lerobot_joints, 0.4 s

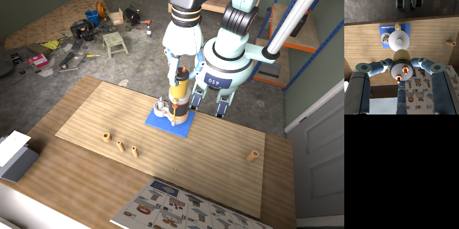R joints 16 6 95 3 70 -73, 429 -114 1113, 1 1 -100, 56 83 1, 45, tips 0 -30 146, 27 15 146, -26 15 145. Torso joints 251. Base. Camera 781 -19 1438, -55 -17 -82, -35 93 4
{"j1.pos": 15.8, "j2.pos": 6.3, "j3.pos": 94.9, "j4.pos": 3.3, "j5.pos": 69.6, "j6.pos": -72.7, "grip.pos": 31, "thumb_x.pos": 0.0, "thumb_y.pos": -30.1, "thumb_z.pos": 145.8, "index_x.pos": 26.9, "index_y.pos": 15.3, "index_z.pos": 146.0, "middle_x.pos": -25.6, "middle_y.pos": 15.1, "middle_z.pos": 145.4, "t1.pos": 251.1, "forward.pos": 0.0, "left.pos": 0.0, "turn_left.pos": 0.0}

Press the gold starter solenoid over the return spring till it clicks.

{"j1.pos": 26.2, "j2.pos": 6.0, "j3.pos": 98.1, "j4.pos": 4.1, "j5.pos": 67.7, "j6.pos": -117.8, "grip.pos": 21, "thumb_x.pos": 0.0, "thumb_y.pos": -3.1, "thumb_z.pos": 133.4, "index_x.pos": -5.8, "index_y.pos": -4.9, "index_z.pos": 126.9, "middle_x.pos": 4.7, "middle_y.pos": -3.3, "middle_z.pos": 127.4, "t1.pos": 251.2, "forward.pos": 0.0, "left.pos": 0.0, "turn_left.pos": 0.0}
